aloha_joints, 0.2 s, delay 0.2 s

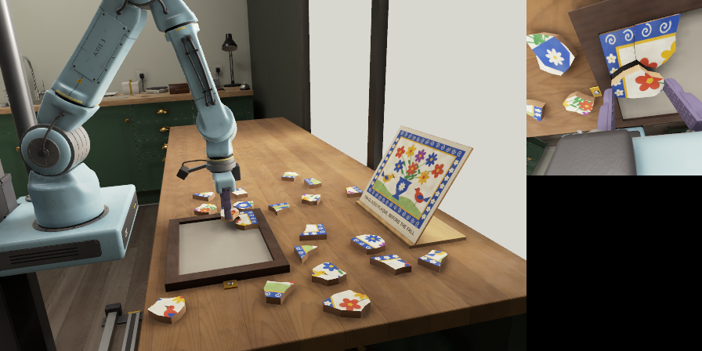R joints 9 31 0 133 -5 17 -13, 423 -55 51, 1 0 -100, 1 -100 0, 62. Torso joints 507. Base. Camera 358 -933 397, 18 94 -30, 98 -20 -5
[0.151, 0.544, 0.001, 2.328, -0.079, 0.303, -0.231, 0.86, 0.507, 0.000, 0.000, 0.000]

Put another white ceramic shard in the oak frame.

[0.150, 0.553, 0.001, 2.327, -0.077, 0.296, -0.229, 0.73, 0.507, 0.000, 0.000, 0.000]
